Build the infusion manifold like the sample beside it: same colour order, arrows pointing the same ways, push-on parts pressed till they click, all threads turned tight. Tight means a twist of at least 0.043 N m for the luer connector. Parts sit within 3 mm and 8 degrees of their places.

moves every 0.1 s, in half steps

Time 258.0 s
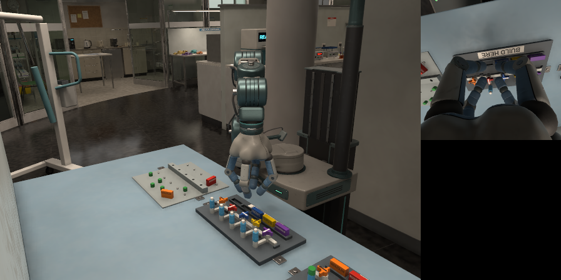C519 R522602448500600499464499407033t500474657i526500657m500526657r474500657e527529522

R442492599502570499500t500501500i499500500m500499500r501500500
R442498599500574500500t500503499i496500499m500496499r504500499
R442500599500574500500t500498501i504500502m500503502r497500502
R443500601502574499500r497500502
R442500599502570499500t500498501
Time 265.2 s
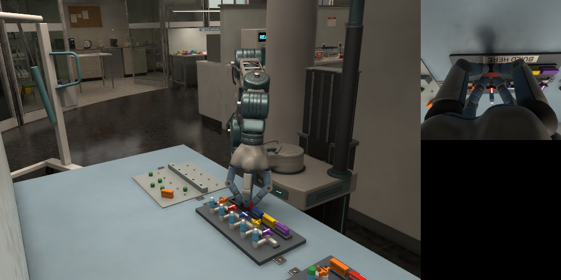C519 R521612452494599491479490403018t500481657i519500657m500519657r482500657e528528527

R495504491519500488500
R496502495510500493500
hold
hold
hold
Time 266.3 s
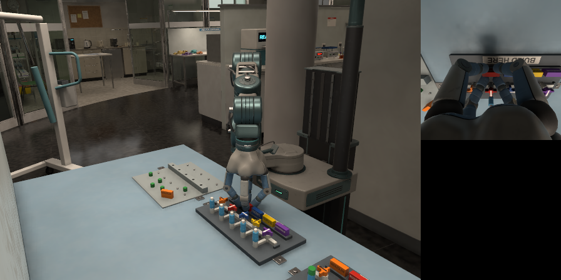C519 R520613451500600500479500402020t500480657i520500657m500519657r481500657e526530521

Rt500495500i505500500m500505500r495500500
Rt500491500i508500500m500509500r490500500
Rt500493501
Rt500497501m500504500r495500500
R500498500r499500500
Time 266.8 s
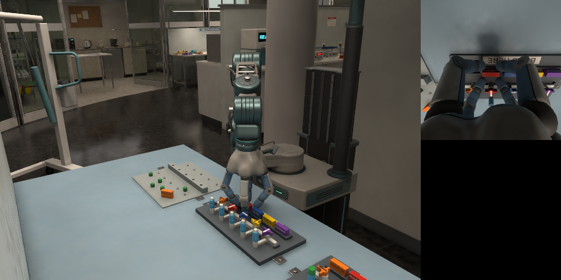C519 R520614451500600500479500402038t500471657i528500657m500528657r471500657e526530521

R500492500
R500484500
R500470500
R496458501500498500500t500503500i497500500m500497500r503500500
R480448508500492500500t500503499i496500499m500496499r504500499
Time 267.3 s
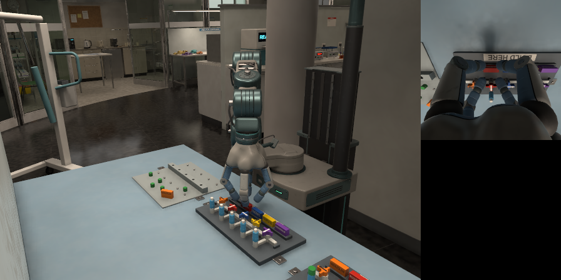C519 R520608451500600500480500402036t500472658i528500657m500528657r472500657e526529522

R457446515500486500500t500502500i497500500m500498500r503500500
R427460527500478500500t500503499i497500499m500497499r503500499
R406476535502472499500t500499501i502500501m500502501r499500501
R393490539502468499500t500499501i500500501m500500501r500500501
R391498540500464500500
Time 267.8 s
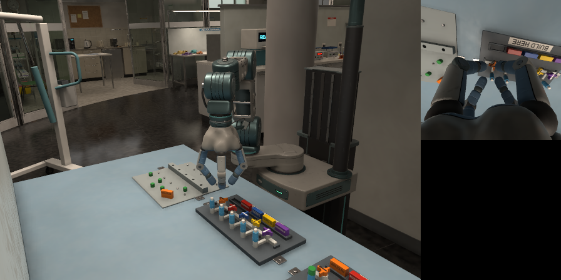C519 R501599458500600500500500400032t500474658i526500657m500526657r474500657e521529527

R393500539500462500500
R393500539500464500500
R395502538501466502500
R397502540499470502500
R408504534499476502500
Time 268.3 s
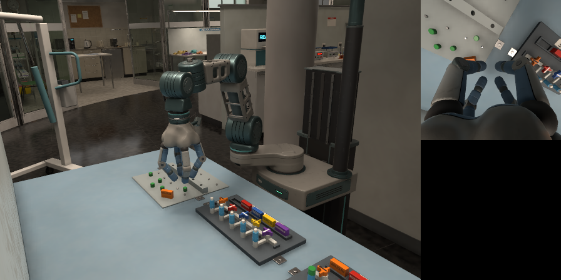C519 R473599469501600500532500405032t500474658i525500658m500525658r475500658e512532529

R423506528500482500500
R447510518
R468512512501496502500
R485510507
R496508499
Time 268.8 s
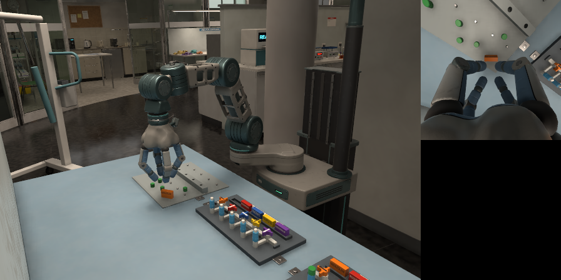C519 R460601474500600500540500408032t500474658i525500658m500525658r475500658e506534529

hold
hold
R502500499
hold
hold
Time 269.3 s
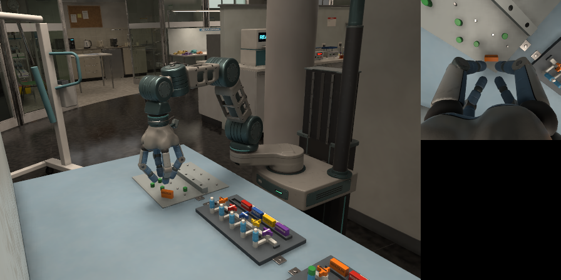C519 R460602473500600500540500408032t500474658i525500658m500525658r475500658e506534528

R505518511
R510536518
R507546517
R505544509
R503538503
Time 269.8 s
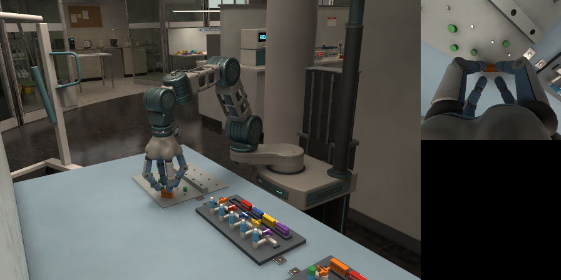C519 R461612476500600500540500408032t500474658i525500658m500525658r475500658e507534531

R501526502
R500518500
R500512500t500507500i495500500m500495500r506500500
hold
Rt500507499i495500500m500495500r506500499
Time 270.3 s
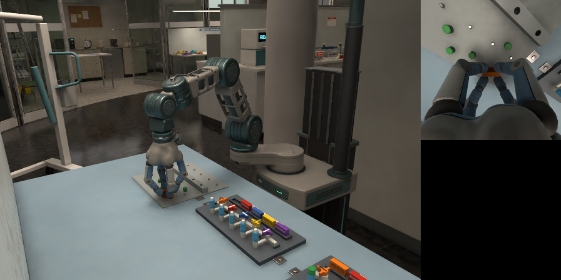C519 R461615476500600500540500408024t500479658i522500658m500522658r479500658e506534530

R500500500t500507499i495500500m500495500r506500499
Rt500501500i494500500m500497500r501500500
Rt500503498i496500498m500496498r504500498
Rt500506496i493500495m500492495r509500495
Rt500509496i490500494m500489494r513500494
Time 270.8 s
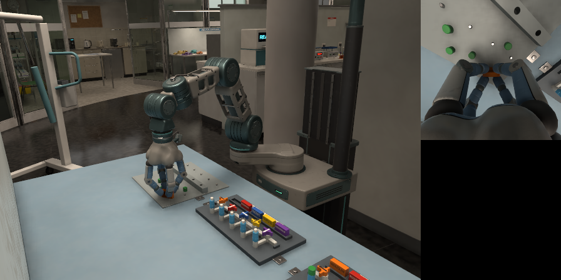C519 R461615476500600500540500408019t500482657i519500657m500519657r481500657e506534530

hold
Rt500507497r511500495
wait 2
R500492500
R500480500
R500464500500502500500
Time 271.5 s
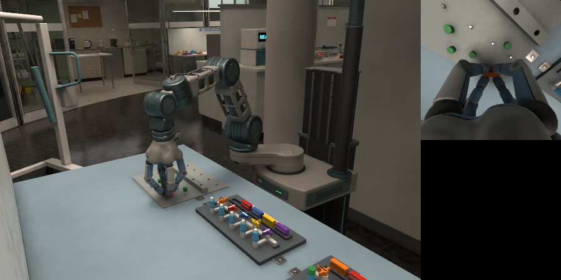C519 R461613476500600500540500408018t500482657i519500657m500519657r481500657e506534531

R506450500500504500500e505498509
R523436493500512500500
R546428488500520500500
R578442476500528500500
R603466468500534500500
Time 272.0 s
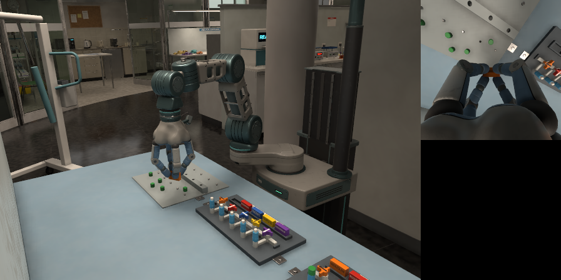C519 R471598473500600500527500404018t500482657i519500657m500519657r481500657e512531533

R615486467499540498500
R617496464501540498500
R619502464501540498500
R617506464500538500500
R604520470500532500500
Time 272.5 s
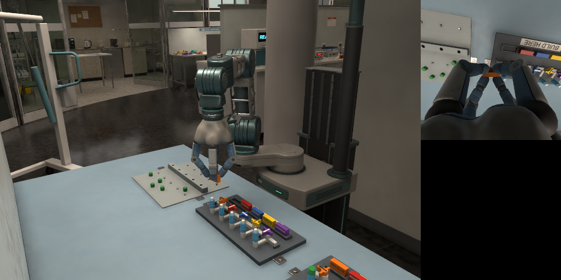C519 R501597464499600500492500400018t500482657i519500657m500519657r481500657e523527533

R585534476499524498500
R554540484499514498500
R527538492499506498500
R510528497
R502516499
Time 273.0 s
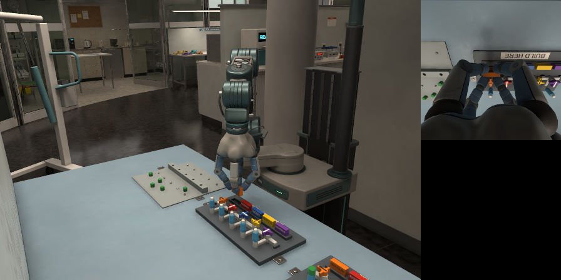C519 R514605461500600500480500402018t500482657i519500657m500519657r481500657e525527531

R498508501
R498504501500502500500
hold
hold
Ri491500496m499490496r512500495
Rm499490495
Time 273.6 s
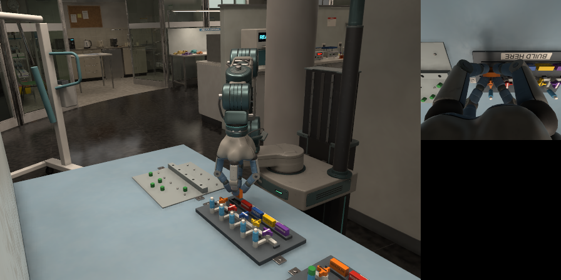C519 R514607461500600500479500402018t500482657i519500657m500519657r481500657e525528531

Rm499490496
R501504502495500504500m499491495
R504512505485500511500m499491495
R504518507479498515500m499491495
R504518507479498515500m499491496
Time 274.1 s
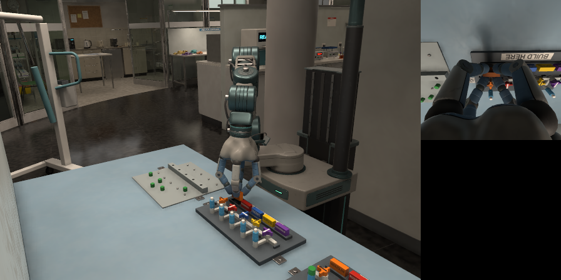C519 R514609461493599489480488403018t500482657i519500657m500519657r481500658e526527536

R502516506486500510500m499491496
R501512504493500504500m499491496
R503508503m499491496r512500494
R502504506m498491496
R501502504505500496500m498491496
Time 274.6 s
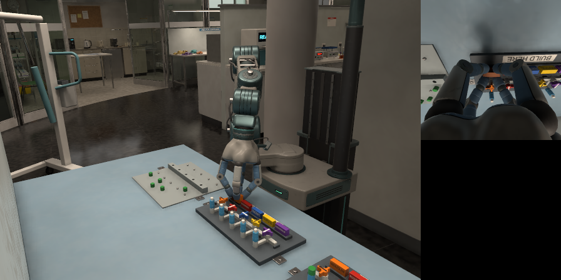C519 R515612462490598485480483403018t500482657i519500657m500519657r481500657e527526541

R498502499515500489500m498491496
R496502493523500485500m498491496
R495504489521500485500m498491496
R496504493514500490500m498491496
R497502497507500496500m498491496
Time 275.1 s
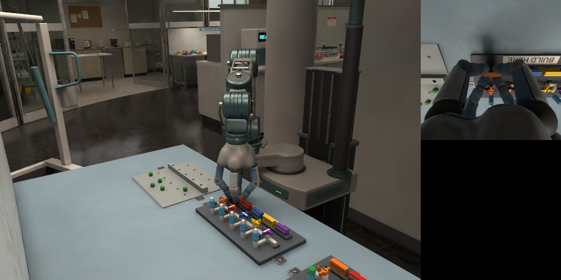C519 R514613461500600500479500402018t500482657i519500657m500519657r481500657e525528530

Rm498491496
Rm498491496
Ri492500496m498491496
Rm498491496
R500504500m498491496
R500506500t500506498i494500498m499493498r509500496
R500506500t500502499i498500499m500498499r503500499
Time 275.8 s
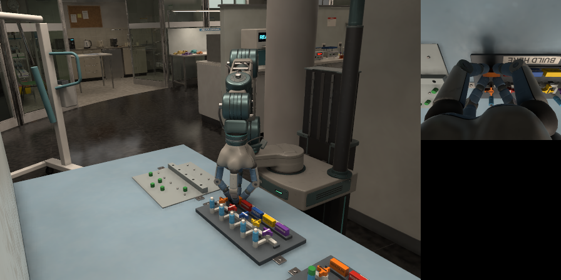C519 R514613461500600500479500402018t500482658i519500657m500519657r481500657e525528529

Rt500499500i501500500m500501500r499500500
Rt500497500i503500500m500503500r497500500
Rt500495500i505500500m500505500r495500500
Rt500490500i510500500m500510500r491500500
Ri508500500m500508500r492500500
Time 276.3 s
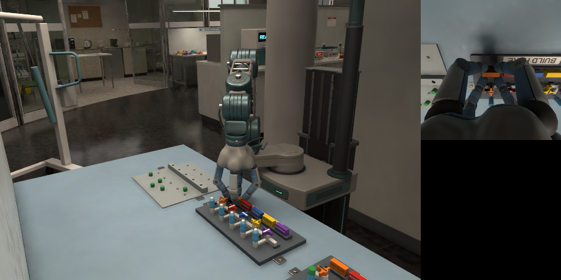C519 R514614461500600500479500402030t500476658i525500657m500525657r476500658e525528529

Rt500496500i504500500m500504500r495500500
R500498500r499500500
R500490500m500499500
R500482500
R500468500
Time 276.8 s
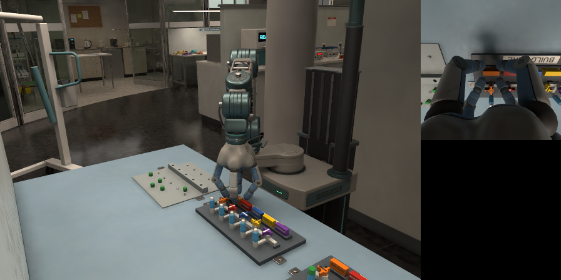C519 R514612461500600500479500402038t500471658i529500657m500529657r471500658e525528530

R495456504t500506500i496500500m500496500r506500500
R470450518
R443452534t500506500i496500501m500496501r506500500
R418468548i496500500m500496500r504500499
R405484558t500502500i495500500m500496500r503500500
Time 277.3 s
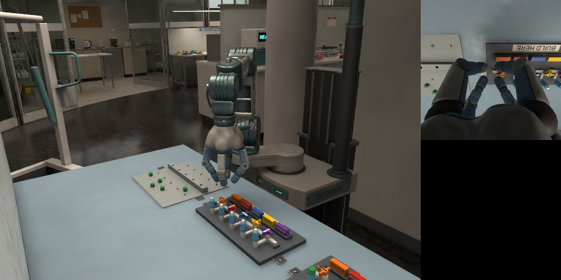C519 R504601467500600500479500402027t500478658i524500658m500524658r478500658e524527536

R396496563t500504498i495500498m500495498r505500498
R397500561t500501500i498500500m500498500r501500500
R406502556
R420502547e474508516
R440504537e479508513
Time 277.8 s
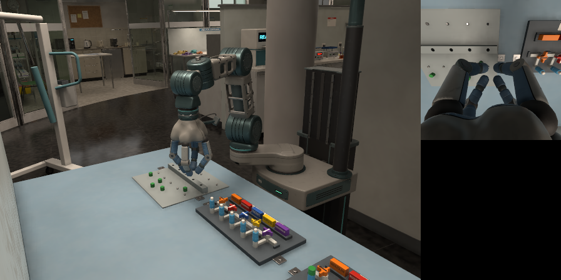C519 R479600482500600500479500402022t500480658i521500657m500521657r480500657e518528542

R460506525
R480506510
R493506504
R499506502
hold
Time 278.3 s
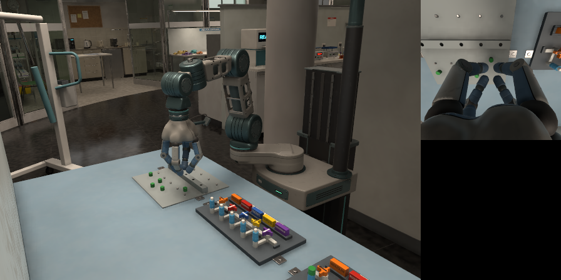C519 R473602486500600500479500402022t500480658i521500657m500521657r480500657e516528543

hold
hold
R505522503
R507546504
R508558506
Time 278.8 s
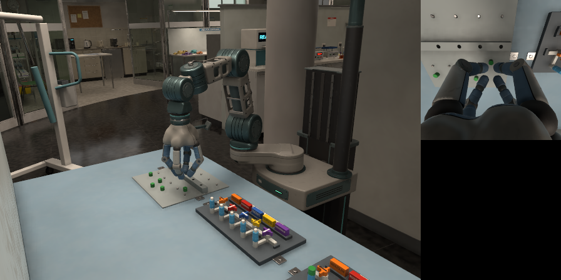C519 R474607486500600500479500402022t500480658i521500657m500521657r480500657e516529543

R505556503
R502546501
R501534502
R500522500
R500512500t500506500i495500500m500495500r504500500
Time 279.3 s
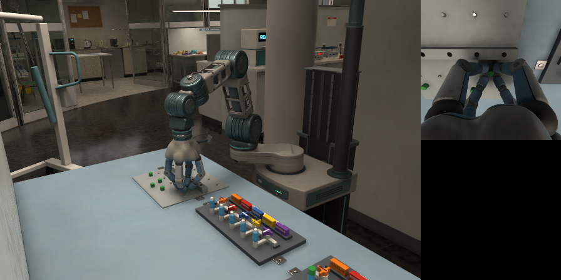C519 R474618486500600500479500402022t500480658i521500657m500521657r480500657e514529542

R500504500
R500502500t500506500i495500500m500496500r505500500
Rt500506500i495500500m500495500r505500500
Rt500501500i495500500m500499500r505500500
Rt500502499i499500499m500498499r501500499
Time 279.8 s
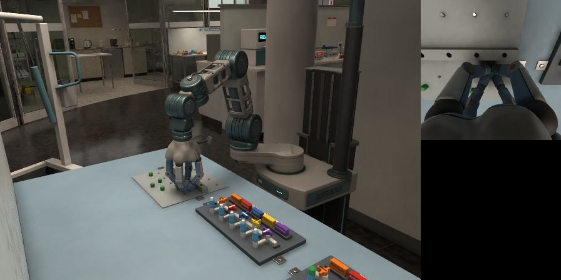C519 R474618487500600500479500402011t500487658i515500658m500516658r485500658e514529542

Rt500509495i488500493m500487493r512500493
Rt500516490i478500486m500477486r522500486
Rt500520488i472500481m500470481r529500481
Rr528500482
Ri473500482m500471481r527500482
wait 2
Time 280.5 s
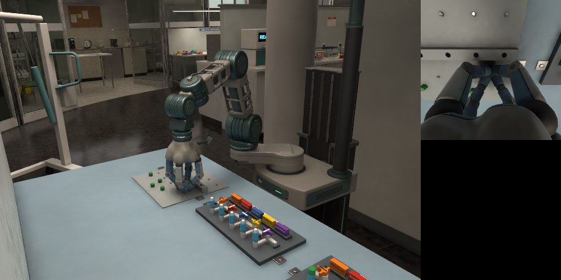C519 R474618486500600500479500402007t500489657i513500657m500515657r487500657e514529542

R500492500
R500482500
R500468500
R501456498
R507438488
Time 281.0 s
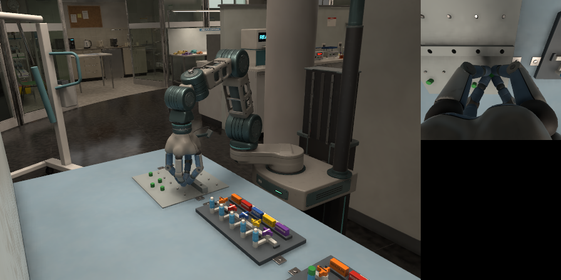C519 R475612486500600500479500402007t500489657i513500657m500515657r487500657e516529543

R515426473
R534434446
R549452422
R559476405
R561492400
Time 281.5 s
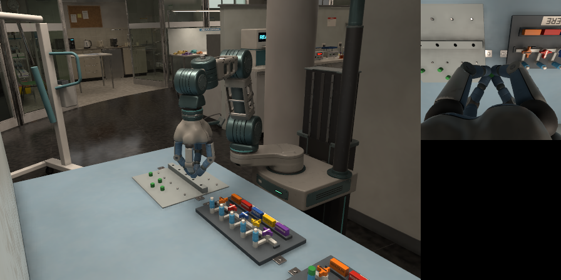C519 R486598468500600500479500402007t500489657i513500656m500515657r487500657e518529534

R561498400
R563500399
R563502399
R561502400
R562500402
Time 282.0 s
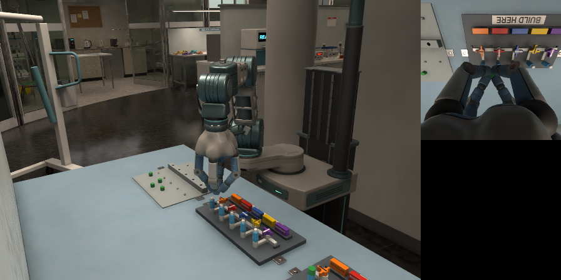C519 R500598445500600501479501402007t500489657i513500656m500515657r487500657e521532513

R562500402
R561500400e519534411
R560500402
R555502412
R548504425e526536427
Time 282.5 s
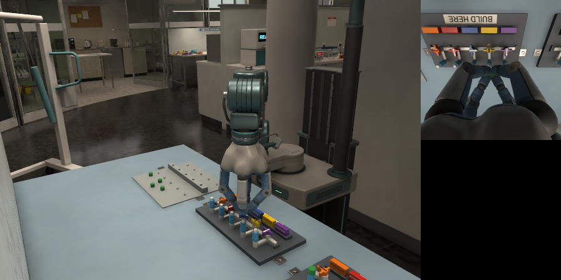C519 R517598417500600501479501402007t500489657i513500656m500515657r487500657e527540490

R536504445e515534447
R521504464e507528467
R509506483
R505508494
R500506500
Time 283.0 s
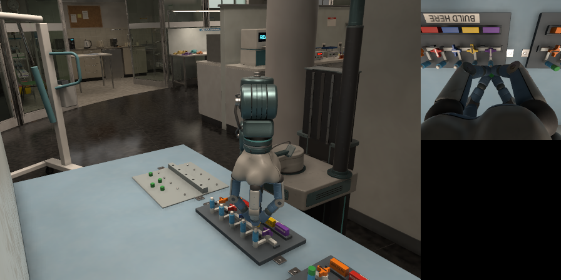C519 R522599411500600500479500402007t500489657i513500656m500515657r487500657e529546481

hold
R500502500
hold
hold
hold
R501516502
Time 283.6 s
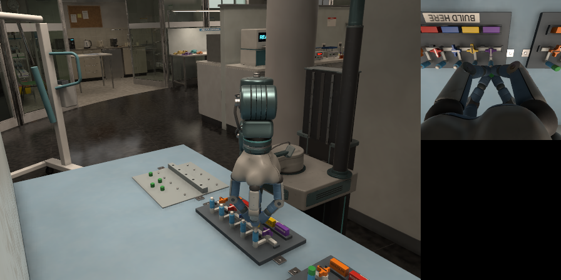C519 R522600411500600500479500402007t500489657i513500656m500515657r487500657e529546482

R499530502e500494508
R499530502t500517490i473501483m500470480r527501482
R501518502i473501483r527501482
R501508502i473501483r527501482
Ri473501483r527501482
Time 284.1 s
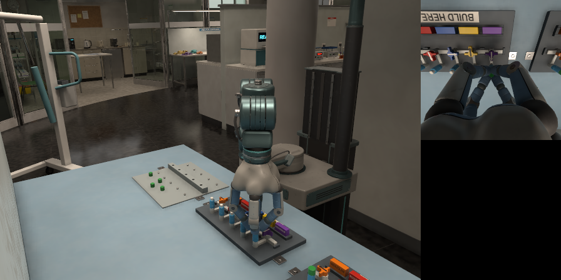C519 R522605411500600500479500402007t500488657i513500657m500515657r487500657e529546483

R500500500i473501482r527501482
Ri473501482r527501482
Ri473501482r527501482
R500504500t500526483i462501470m500460468r538501470
R500512500t500530478i457501462m500455460r543501462
R500518500i457501462m500455459r543501461
R500524500t500530478i457501462r543501461
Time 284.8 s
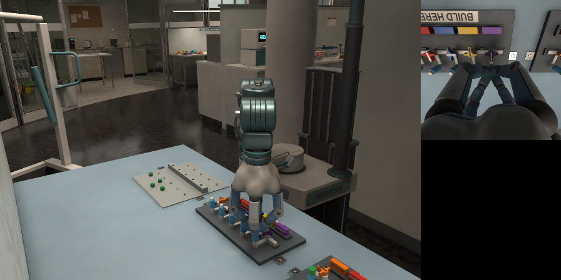C519 R522606411500600499479499402006t500489656i513500656m500514657r487500656e529546483

R500526500i457501462r543501461
Rt500531477i457500461m500456461
hold
hold
R498528501
R498532501
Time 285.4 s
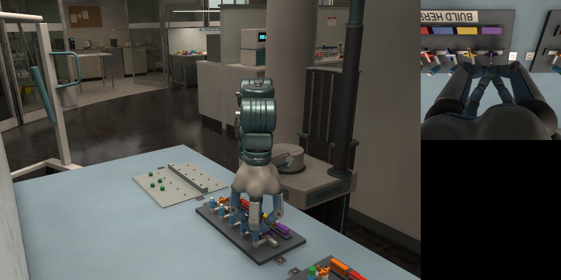C519 R522607411500600498479498402006t500489656i513500656m500514657r487500656e529545483

R498534499
hold
R498524499
R498514501
R500504500
R500496500
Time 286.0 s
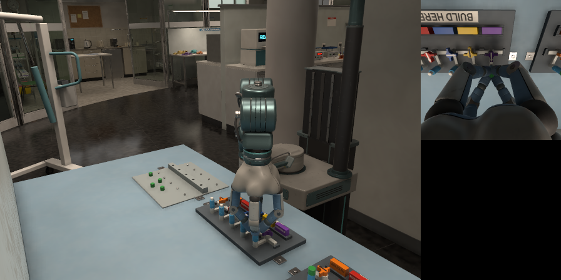C519 R522606411500600499479499402006t500489656i513500656m500515657r487500656e529545483

R498496501
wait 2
Rt500517490i475500484m500474484r525500484
Rt500501500i499500500m500501500r499500500
Rt500498500i502500500m500502500r498500500
R500498500t500496499i504500499m500504499r496500499
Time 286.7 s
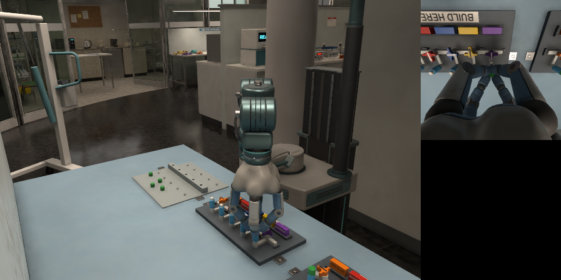C519 R522606411500600500479500402011t500487657i515500657m500517658r485500657e529545483

Rt500491499i508500499m500507499r492500499
Rt500489500i509500500m500508500r492500501
Rt500493501i506500501m500504501
Ri502500501
R500496500
